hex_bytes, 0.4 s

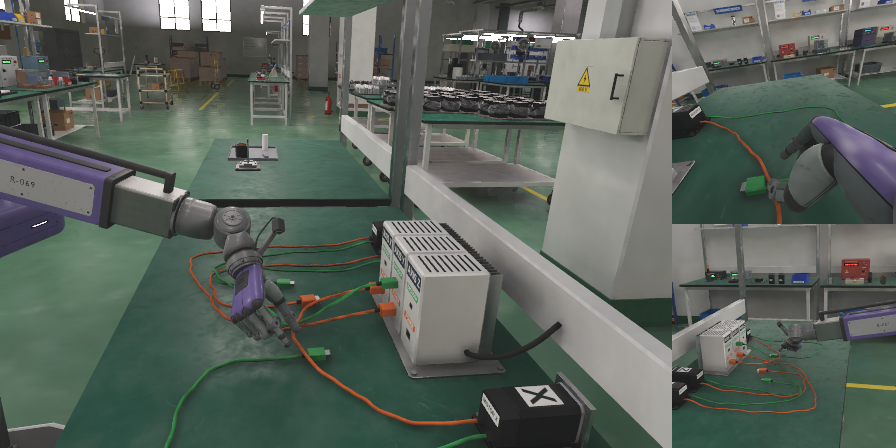R -63 448 733, 68 71 -17, -24 -1 -97, 15, tips 15 24 122, 15 71 123, 6 37 87, -8 32 79, -18 32 70. Base. Camera 499, 1 32 95, 100 -4 0

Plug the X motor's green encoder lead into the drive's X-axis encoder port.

8018008238147E27EBD68800800800800800800800800800800800800800800800800800800
